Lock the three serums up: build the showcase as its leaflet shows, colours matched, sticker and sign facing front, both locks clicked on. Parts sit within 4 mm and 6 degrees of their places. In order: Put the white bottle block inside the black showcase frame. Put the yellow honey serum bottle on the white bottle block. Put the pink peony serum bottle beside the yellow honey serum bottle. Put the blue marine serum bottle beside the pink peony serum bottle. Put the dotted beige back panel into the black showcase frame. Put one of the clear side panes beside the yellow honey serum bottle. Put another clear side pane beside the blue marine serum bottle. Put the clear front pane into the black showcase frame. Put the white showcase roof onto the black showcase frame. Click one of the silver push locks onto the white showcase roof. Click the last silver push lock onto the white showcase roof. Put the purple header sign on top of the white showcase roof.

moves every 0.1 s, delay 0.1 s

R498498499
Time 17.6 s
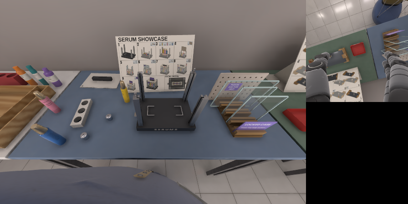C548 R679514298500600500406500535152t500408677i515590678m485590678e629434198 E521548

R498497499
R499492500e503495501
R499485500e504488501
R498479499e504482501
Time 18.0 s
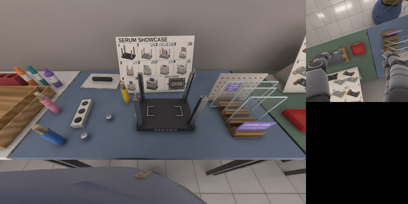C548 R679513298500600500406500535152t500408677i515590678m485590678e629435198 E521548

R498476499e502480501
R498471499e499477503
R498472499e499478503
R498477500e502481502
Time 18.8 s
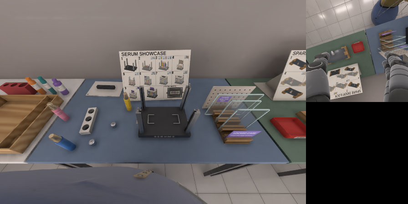C548 R679512298500600500406500535152t500408677i515590678m485590678e628434198 E521548

R497479499e503482501
R498478499e503482501
R498479500e503482501
R498479500e503482502
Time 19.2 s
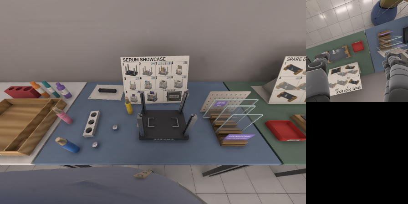C548 R679512298500600500406500535152t500408677i515590678m485590678e628434198 E521548

R498479499e503482501
R498480499e504482500
R498484499e507484499
R499489499e507490499
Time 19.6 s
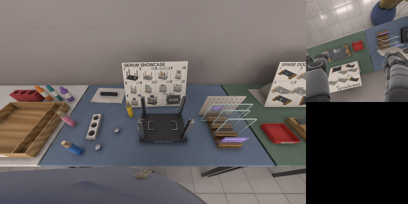C548 R678512298500600500406500535152t500408677i515590678m485590678e628434198 E521548

R499495499
hold
hold
hold
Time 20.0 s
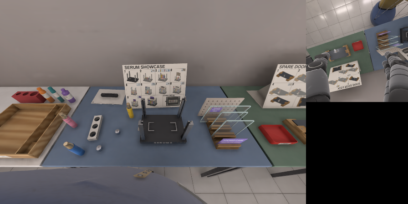C548 R679514298500600500406500535152t500408677i515590678m485590678e629434198 E521548

hold
B499501501
B497504505
B493510511
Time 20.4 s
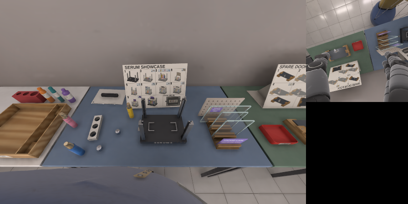C548 R679514298500600500406500535152t500408677i515590678m485590678e629434197 E521548

B489516517
B485522523
B480528529
B476533535
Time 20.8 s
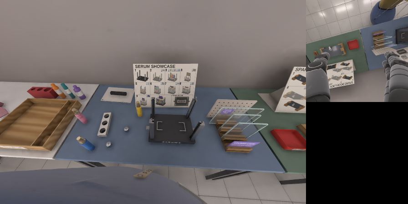C548 R678514298500600500406500535152t500408677i515590678m485590678e630434196 E521548

B472537540
B469542545
B466546550
B464549553
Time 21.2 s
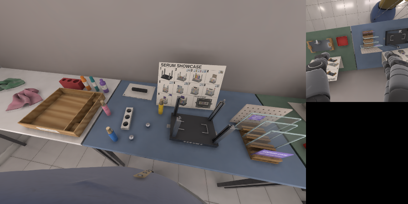C548 R678514298500600500406500535152t500408677i515590678m485590678e631434195 E521548

B461552556
B459554559
B458555561
B457556562
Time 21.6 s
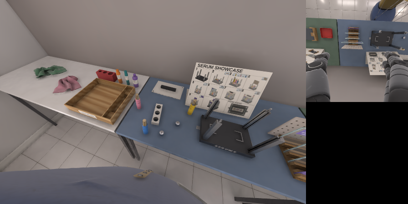C548 R678513298500600500406500535152t500408677i515590678m485590678e632434195 E521548

B456557562
B457557561
B457557561
B459554559
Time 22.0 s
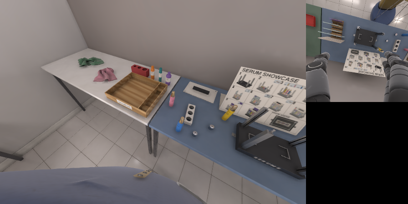C548 R679514298500600500406500535152t500408677i515590678m485590678e632434195 E521548

B460553558
B463549554
B465546551
B468543546
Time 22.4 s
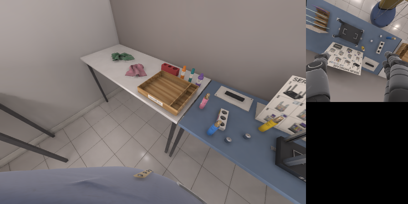C548 R679513298500600500406500535152t500408677i515590678m485590678e632434195 E521548

B471539542
B475534536
B479529531
B483523525
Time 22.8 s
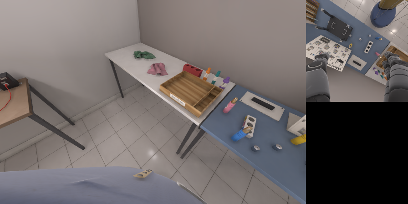C548 R679513298500600500406500535152t500408677i515590678m485590678e632434197 E521548

B487518519
B492512513
B496506506
hold
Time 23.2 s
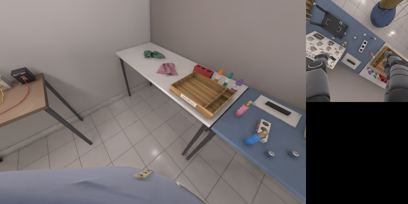C548 R679513298500600500406500535152t500408677i515590678m485590678e630434198 E521548

hold
hold
hold
hold
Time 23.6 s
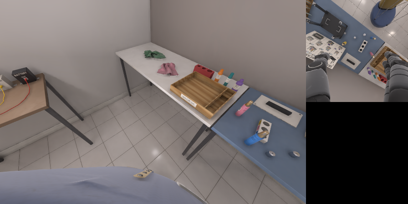C548 R679514298500600500406500535152t500408677i515590678m485590678e629434198 E521548

E490500
R499499499 E467500
E435500
E403500
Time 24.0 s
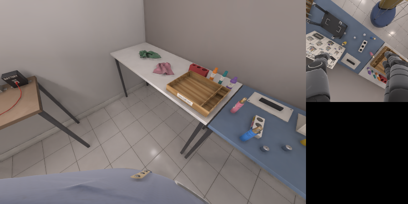C548 R673514312500600500404500528152t500408677i515590678m485590678e631434207 E517548

E377500
E360500
E354500
E361500
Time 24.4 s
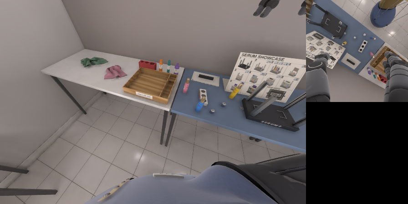C548 R610514388500600500403500476152t500408677i515590678m485590678e626434277 E486548

E378500
E406500
E441500
hold
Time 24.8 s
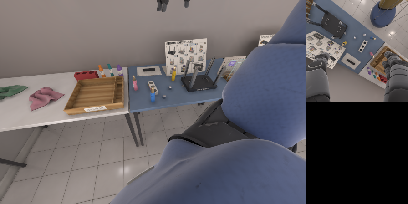C548 R520514421500600500427500432152t500408677i515590678m485590678e589434332 E457548

hold
hold
hold
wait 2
R497505498500501500500t500502500i500498500m500498500
